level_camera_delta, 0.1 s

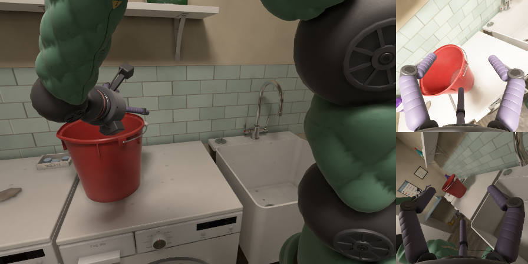R 487 180 763, -94 7 34, 35 23 91, 102. L -190 179 560, 10 37 92, 99 2 -12, 102. Camera 1393, 1 39 92, 100 -2 0

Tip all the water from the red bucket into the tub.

R558487516501506500500 L459507511479492507500
